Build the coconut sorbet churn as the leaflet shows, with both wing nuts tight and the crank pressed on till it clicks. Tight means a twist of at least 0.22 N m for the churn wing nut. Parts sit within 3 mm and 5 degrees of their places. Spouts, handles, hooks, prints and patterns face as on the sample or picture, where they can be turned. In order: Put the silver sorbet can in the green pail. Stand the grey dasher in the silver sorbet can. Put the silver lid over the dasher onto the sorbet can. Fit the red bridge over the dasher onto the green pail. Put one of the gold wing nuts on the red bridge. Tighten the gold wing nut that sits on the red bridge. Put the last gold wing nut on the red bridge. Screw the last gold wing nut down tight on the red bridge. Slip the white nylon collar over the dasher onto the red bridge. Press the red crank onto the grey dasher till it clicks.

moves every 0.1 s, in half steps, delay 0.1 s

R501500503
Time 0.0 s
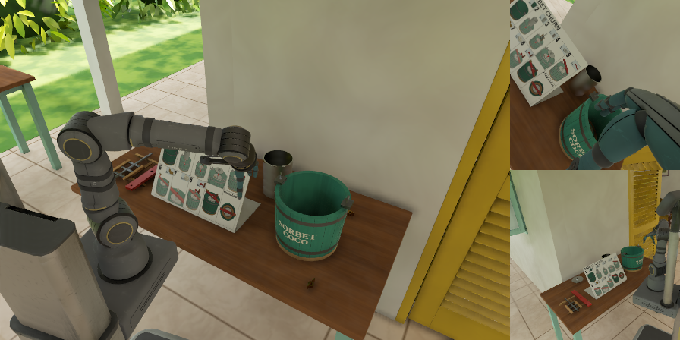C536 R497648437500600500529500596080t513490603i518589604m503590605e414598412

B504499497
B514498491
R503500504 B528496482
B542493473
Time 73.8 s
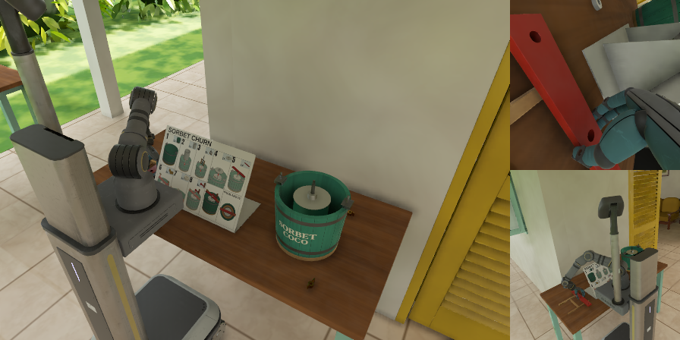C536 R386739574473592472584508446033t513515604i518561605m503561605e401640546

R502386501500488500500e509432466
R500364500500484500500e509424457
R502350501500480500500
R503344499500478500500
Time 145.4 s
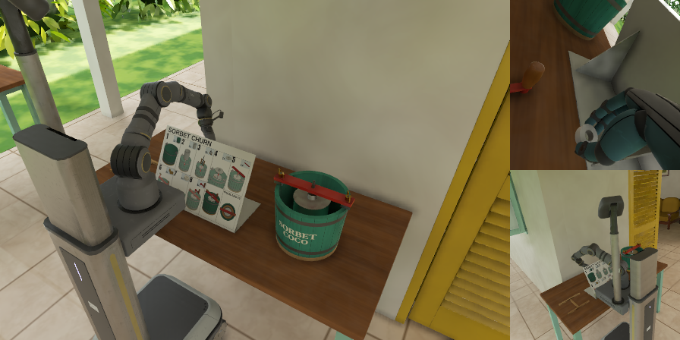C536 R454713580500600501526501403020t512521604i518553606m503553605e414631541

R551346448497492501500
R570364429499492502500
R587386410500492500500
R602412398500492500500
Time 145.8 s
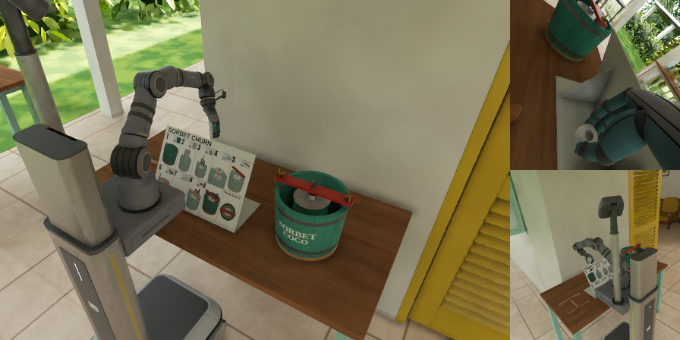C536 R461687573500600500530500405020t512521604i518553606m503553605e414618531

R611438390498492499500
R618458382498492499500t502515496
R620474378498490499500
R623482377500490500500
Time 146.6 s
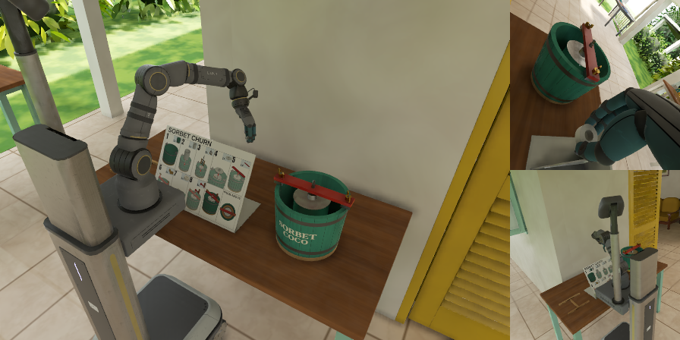C536 R498673536499600500540501408020t513521604i518554606m503553605e423609515

R624490376499492497500
R623490377499492497500
R623490377500492500500
R623490377500492500500
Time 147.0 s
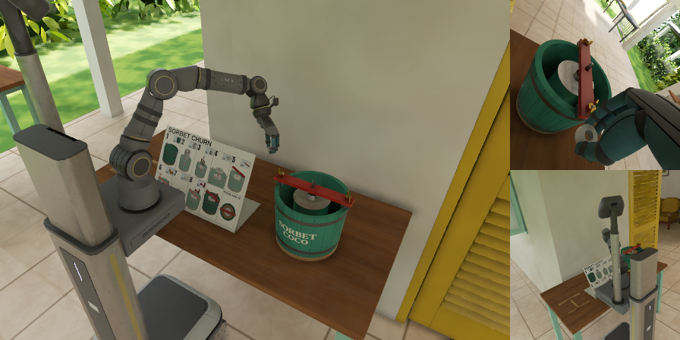C536 R518671516499600500544500410020t513521604i518554606m503553605e431611512

R623492377501492498500
R619500380
R613510386499494497500
R592520409
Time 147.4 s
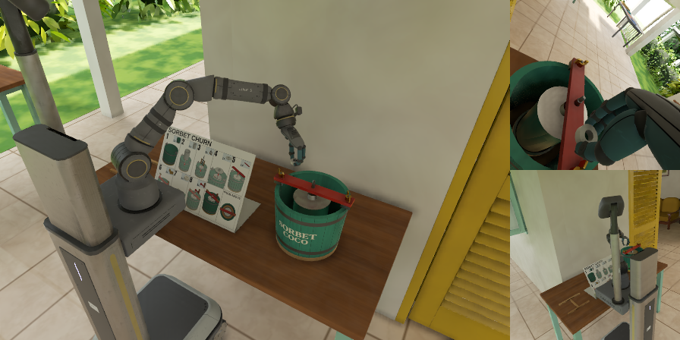C536 R538670496499600500548501412020t513521604i518554606m503553605e445618507

R563532441
R534532471501498498500
hold
hold
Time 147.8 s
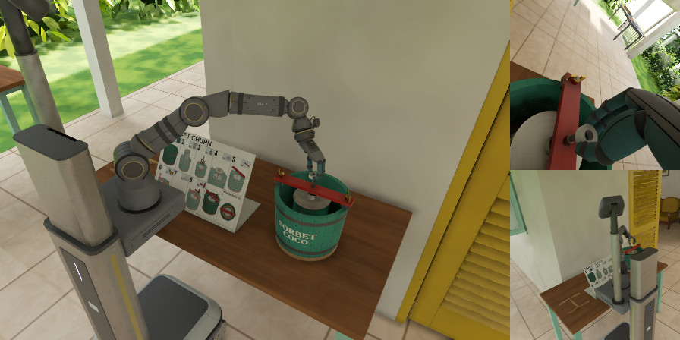C536 R550674483499600500550500413020t513521604i518554606m503553605e456628502

hold
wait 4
R499500502
R498500504
hold
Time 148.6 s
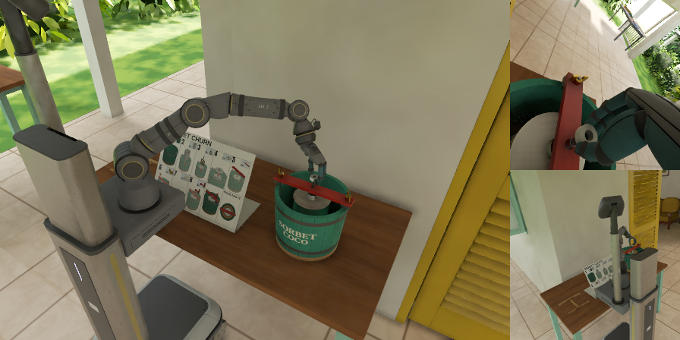C536 R550675483500600500550500413020t513521604i518554606m503553605e456628501

hold
hold
hold
R500504500
R499508502503500499500
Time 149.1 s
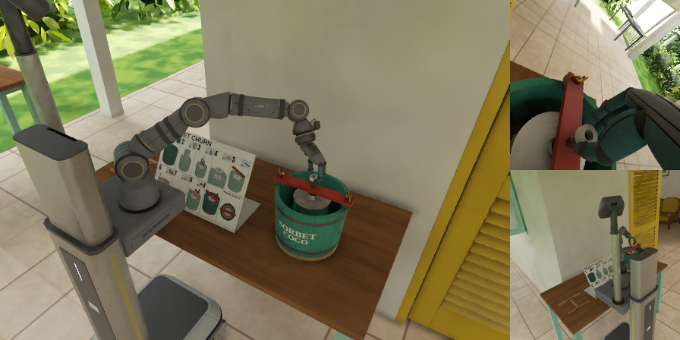C536 R550675483500600500550500413020t513521604i518554606m503553605e456628502

R499512502
R501512503
R499512502500500500500
R500512500
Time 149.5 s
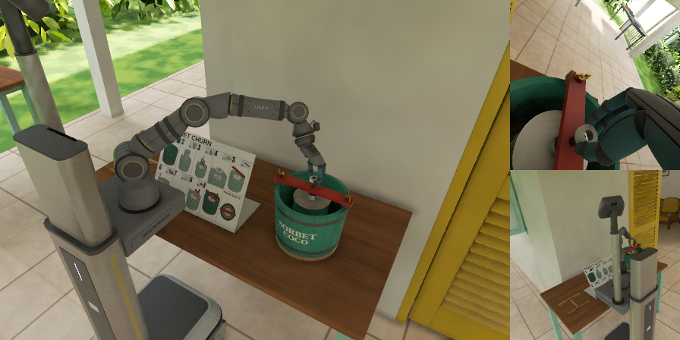C536 R550677483500600501550501413020t513521604i518554606m503553605e456628502

R500512500
R500512500
R500514500
R500514500
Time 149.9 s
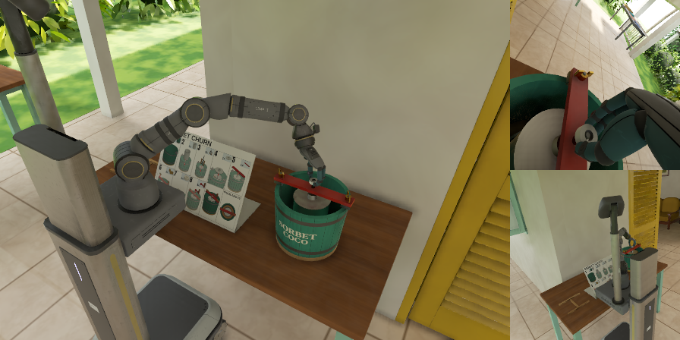C536 R550679483500600501550501413020t513521604i518554606m503553605e456628502

R500514500
R499512502
R499512502
R500512500
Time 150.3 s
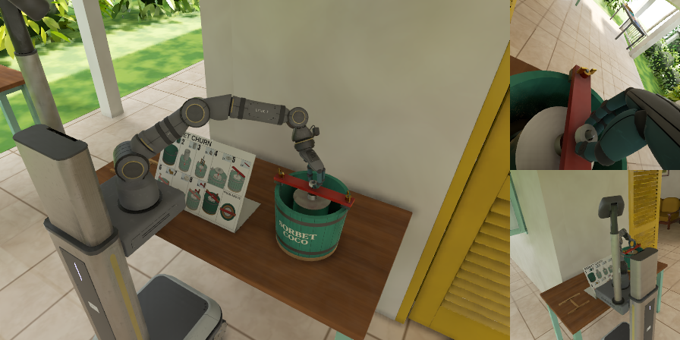C536 R550681483500600501550501413020t513521604i518554606m503553605e456629502

R500514500
R500512500
R500510500
hold
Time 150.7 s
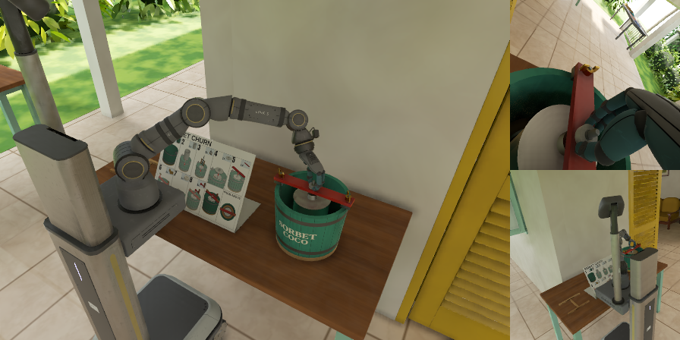C536 R550684483500600501550501413020t513521604i518553606m503553605e456629503

hold
R500500500
hold
hold
Rt503515497m500496499
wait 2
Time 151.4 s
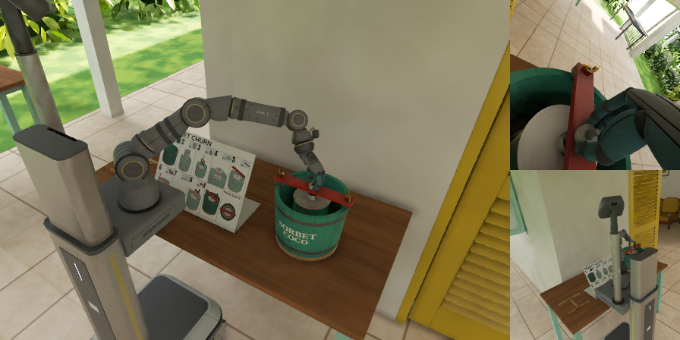C536 R550684483500600501550501413020t513520605i518553606m503553605e456629503

R500498500t501509498i500494498m500498499
Rt499502500i500499500m500500499
R500496500t499499500i500501500m500501500
Rt499498500i500501500m500502500
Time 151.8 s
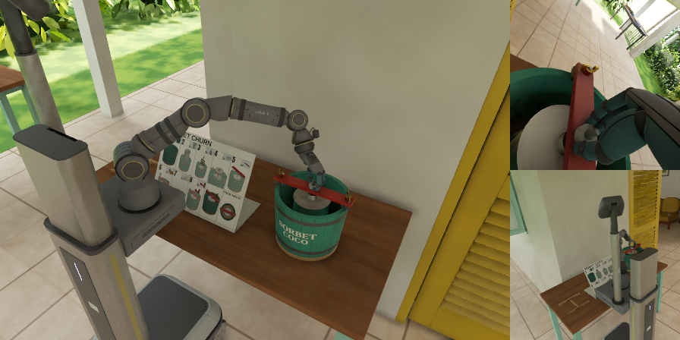C536 R550683483500600501550501413022t514519605i518554606m503553605e456629503

R499494502t500498499i500502499m500502500
R499490502t500498499i500502500m500503500
R499470502t500494500i500509500m500509500
R496452507500498500500t500489500i500513500m500514500
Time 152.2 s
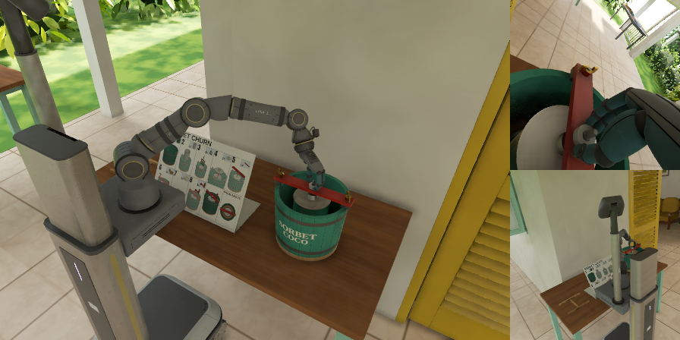C536 R550682483500600501550501413027t513517604i518557606m503556605e456629503

R479442539500492500500t500487500i500516500m501516500
R458450578500486500500t500492500
R438478616500478500500
R425508635500474500500m500502500
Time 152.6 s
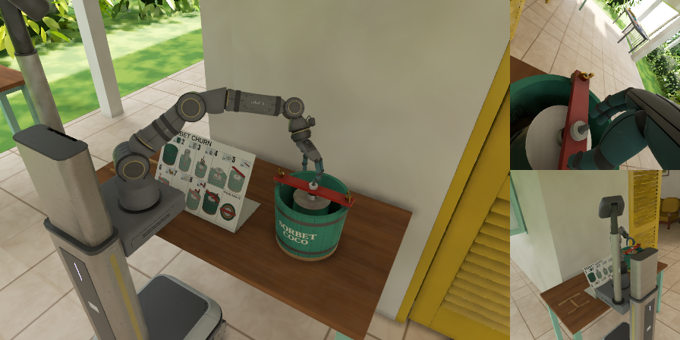C536 R546674490500600501554501416055t513505605i518573606m504572605e453625504

R419534643500470500500
R418548644499468502500
R418556644499466502500
R420560645499464502500
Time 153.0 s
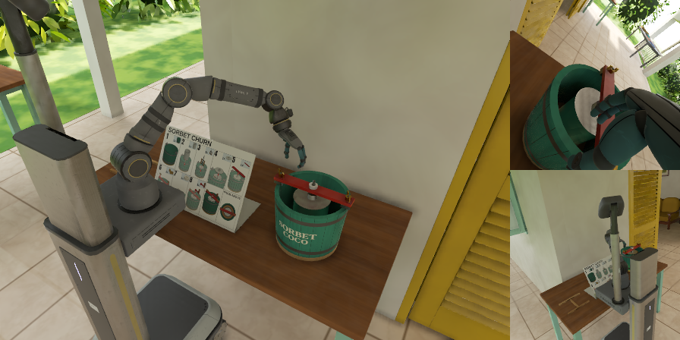C536 R534679513500600501567500426056t513505605i518574606m504573605e440616511

R421560644500462500500
R421560644500462500500
R422560642500462500500
R421562644500460500500
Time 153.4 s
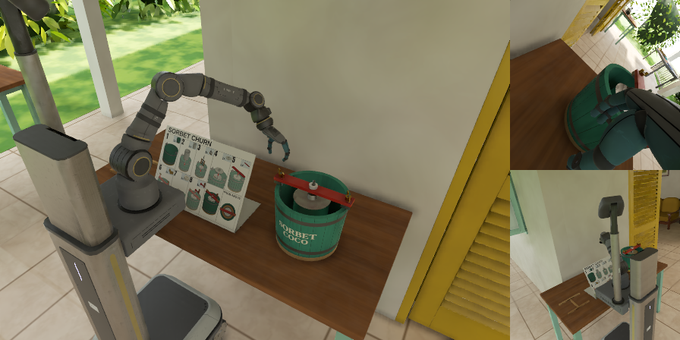C536 R521689537500600500581500442056t513505605i518574606m504573605e432614517

R421562644500460500500
R420562641500462500500
R420562641502464501500
R422562642502464501500
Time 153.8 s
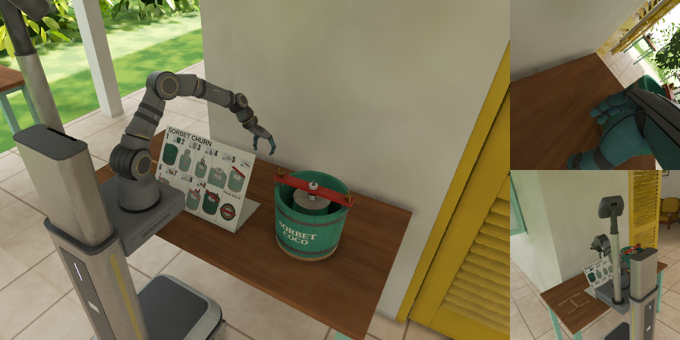C536 R508699560500600500592500461056t513505605i518574606m504573605e427617525

R422564642502466501500
R423566640500468500500
R427570631500472500500
R436572615500478500500
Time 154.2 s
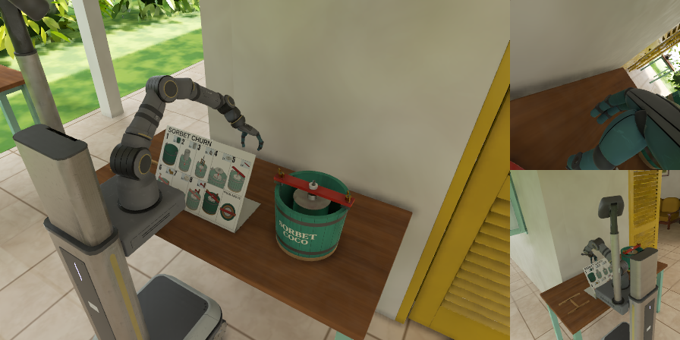C536 R495710583500600500598500479056t513505605i518574606m504573605e423624533

R454566582500484500500e501558537
R473556547e503544524
R490536519502496501500
hold
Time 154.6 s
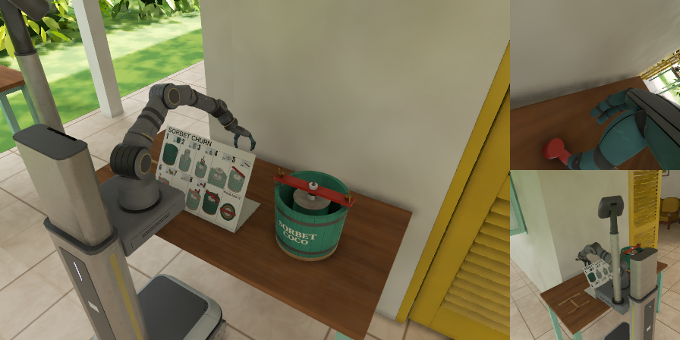C536 R488720596500600499599500487056t513505605i518574606m504573605e422634540

R499506502
hold
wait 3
R504498497
hold
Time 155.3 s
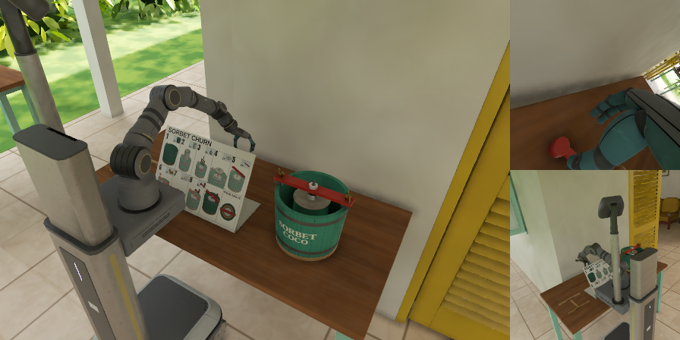C536 R487722597500600500599500488056t513505605i518574606m504573605e423635541

hold
hold
hold
R500516500t500505500i500497500m500495500
R500532500
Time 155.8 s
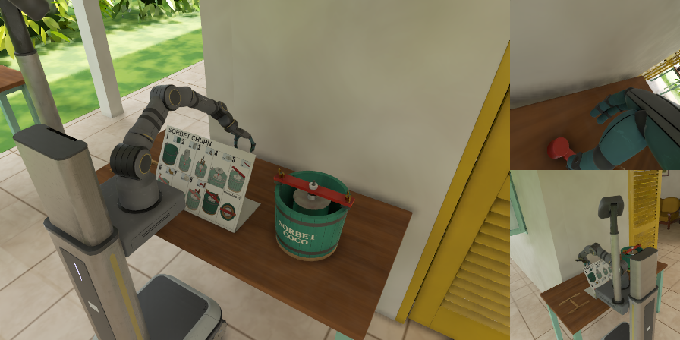C536 R488722597500600500599500488056t513505605i518574606m504573605e423635541

R500554500i500497500m500495500
R501566498t499504500i500496500m500495500
R501572498t499504500m500495500
R501570498t500504500i500496500m500495500
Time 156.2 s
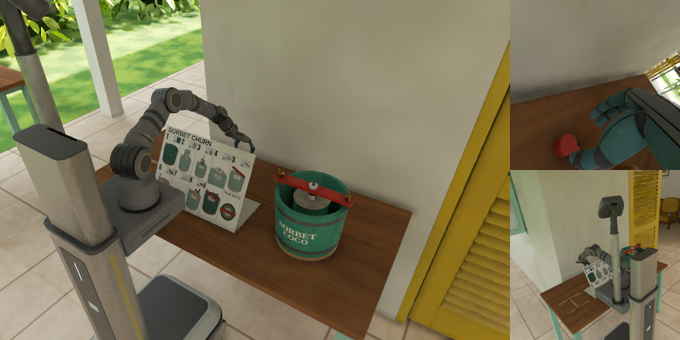C536 R488729597500600500599500488047t513510605i518570606m504568605e423640543

R500558500t500504500i500495500m500495500
R501544498t500504500i500495500m500495500
R500526500t500504500i500494500m500495500
Rt500504500i500494500m500495500
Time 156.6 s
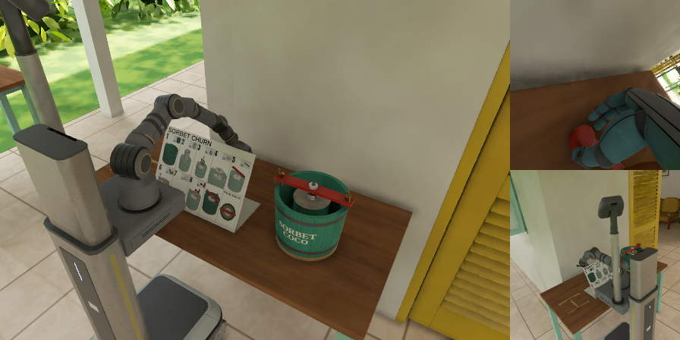C536 R488739597500600500599500488036t513514605i518565606m504561605e424646545

Rt500504500i500494500m500495500
R501500498t500505500i500493500m500495500
Rt500505500i500493500m500495500
Rt500505500i500493500m500497500
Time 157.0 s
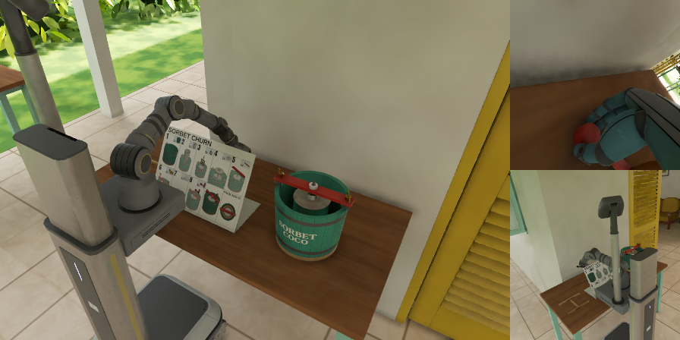C536 R488741597500600500599500488025t513519605i518558606m504556606e424648545

Rt500502499i500497499m500499499
Rt501512497i499493497m500496498
Rt502522493i499487495m500493497
hold
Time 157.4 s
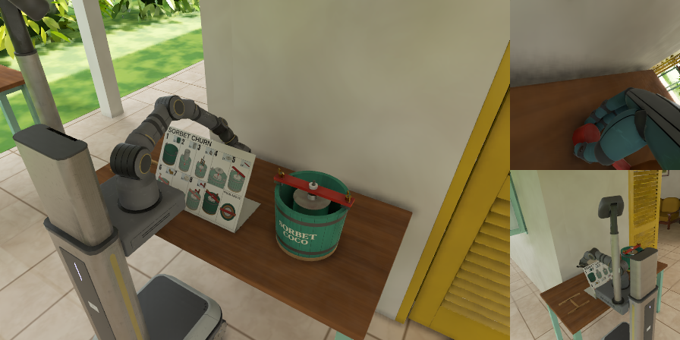C536 R488741596500600500599500488021t513520605i518554605m504554605e424648545

hold
Rt501519494m500493497
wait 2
R500478500500498500500
R501454498500496500500
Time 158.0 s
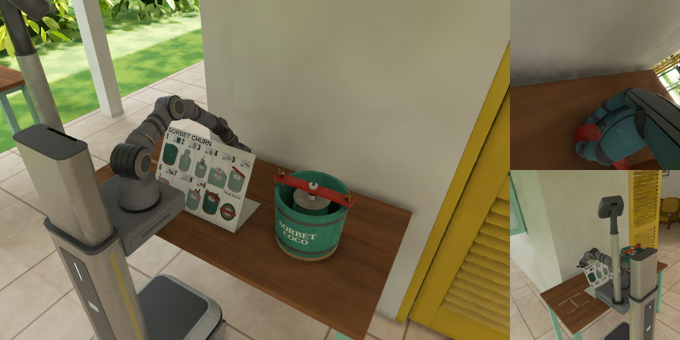C536 R488741596500600500599500488019t513522604i518553605m503554605e424648545

R502416496498492499500
R506388489498486499500
R513362480497480501500
R521348466497474501500t502521493i499486495m501491497
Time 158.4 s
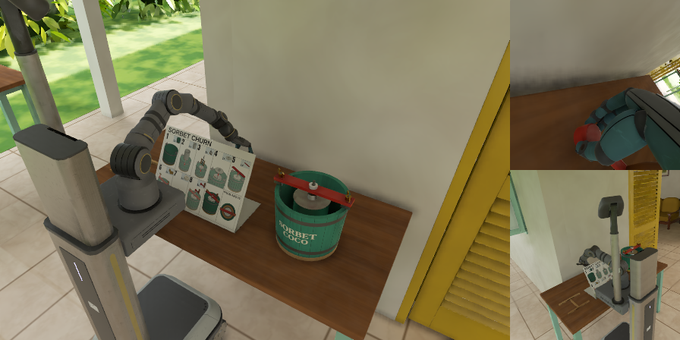C536 R488730596500600500600500492019t513522604i518553605m503554605e423639543

R531348446496470500500t502524492i499484494m501491496
R539354428496466500500t503526490i499483493m501490495
R549372408496464500500
R559388391496462500500
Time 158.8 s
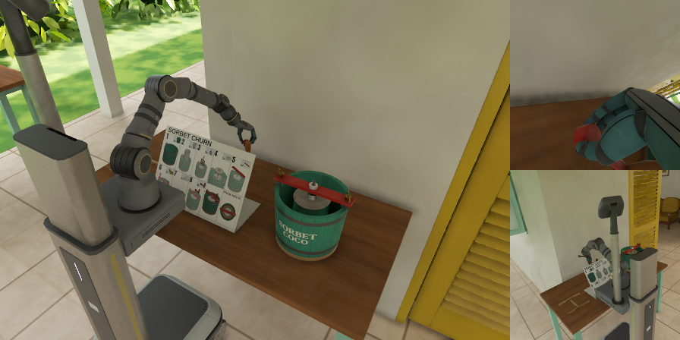C536 R492706589501600498600500507019t512522604i518552605m503554605e423621531

R566410377494462499500i498484494
R571426368494460499500
R576442362494458499500
R579450356495458497500
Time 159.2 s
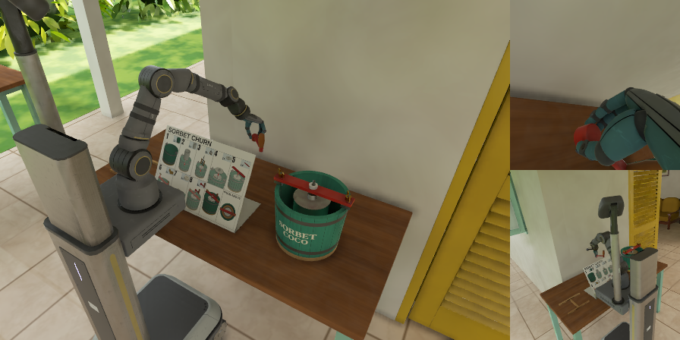C536 R502690570501600496596500529018t512522604i518553605m503554605e425609514

R580456355495458497500
R581460353495458497500
R581462353495458497500
R582462351496458495500
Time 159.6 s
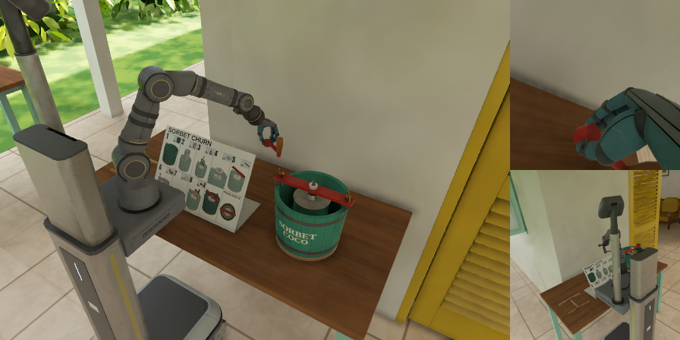C536 R514683547503600494587500550018t513522604i517553605m503554605e429605498

R582462351496460495500
R582460351496460495500
R582462351497462496500e553534422
R580464350497464496500e559546423
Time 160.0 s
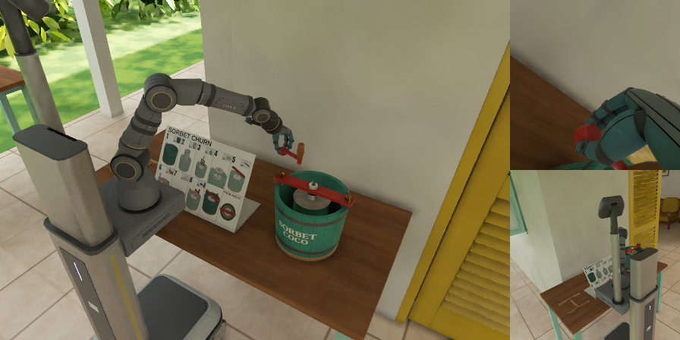C536 R528677523506600493573500568018t513522604i517553605m503554605e436607486

R580466350497466496500
R579470354497470496500
R572482366497474496500
R561494385497480496500
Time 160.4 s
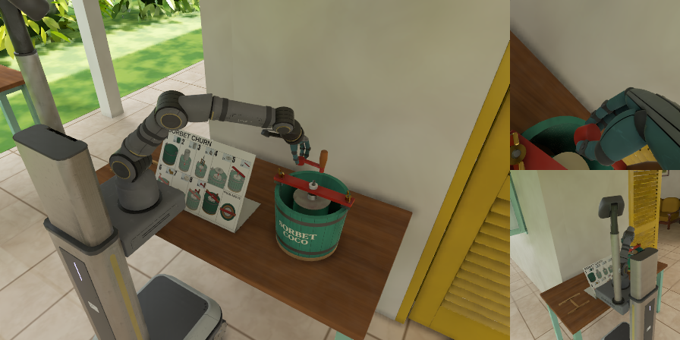C536 R541671499509599493558500581018t513522604i517553605m503554605e446615474

R542512422499486497500
R524522456
R509520482
hold
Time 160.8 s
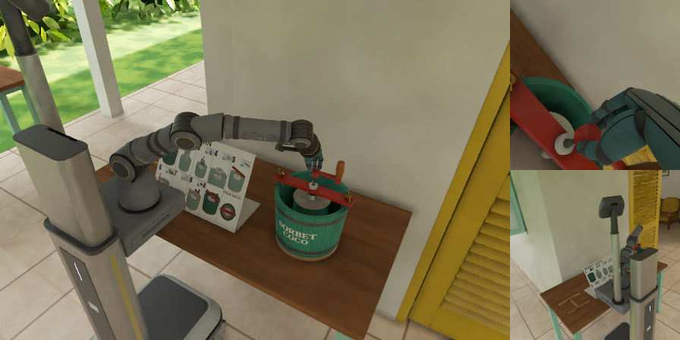C536 R549672484511599494550500587018t513522604i517553605m503554605e456627469

hold
hold
hold
R499498502498500499500
hold
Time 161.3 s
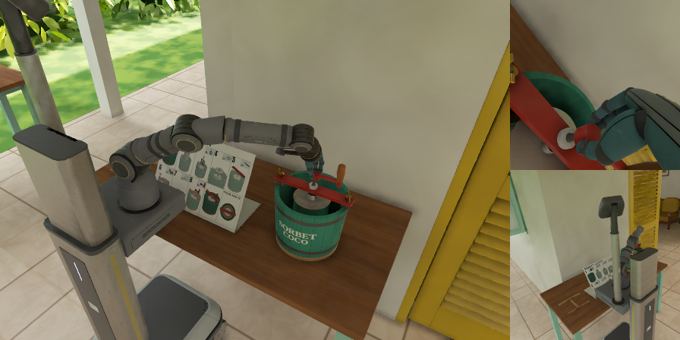C536 R549673483511599494550500587018t513522604i517553605m503554605e456628468

R500500504500502500500
R502504505503506504500
R501508507503510506500
R501512507503508506500
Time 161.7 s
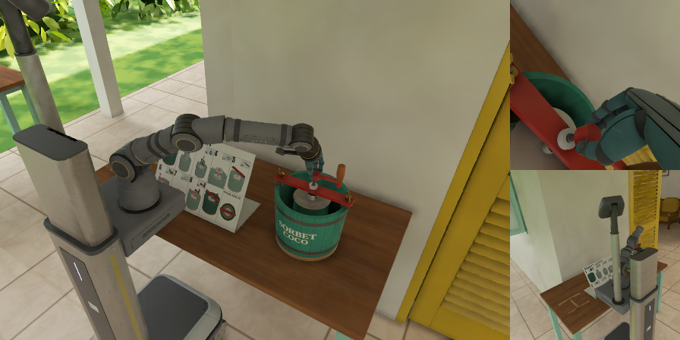C536 R549674484511599494551500586018t513522604i517553605m503554605e456628469

R500512504503506504500
R499512502
R499512502
R499512502
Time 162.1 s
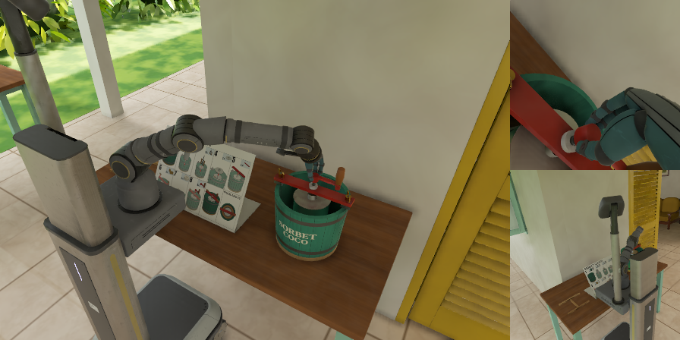C536 R549676484508600495554500584018t513522604i517553605m503554605e456628469

R499514502
R500514500
R500514500
R501514503
